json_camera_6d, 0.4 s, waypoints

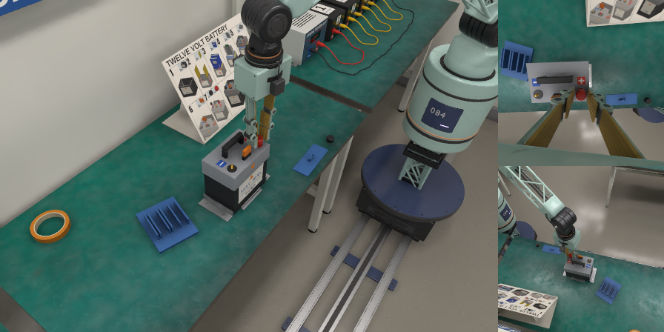R 26 -86 1102, -3 69 72, 72 -48 50, 35. Base. Camera 932, 3 -69 -72
{"arm": {"position": [0.026, -0.086, 1.102], "rotation": [-0.696, -0.533, 0.481, 0.717, -0.485, 0.501], "gripper": 0.035}, "base": [0.000, 0.000, 0.000]}

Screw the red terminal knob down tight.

{"arm": {"position": [0.026, -0.086, 1.102], "rotation": [-0.991, -0.119, 0.069, 0.133, -0.711, 0.691], "gripper": 0.035}, "base": [0.000, 0.000, 0.000]}
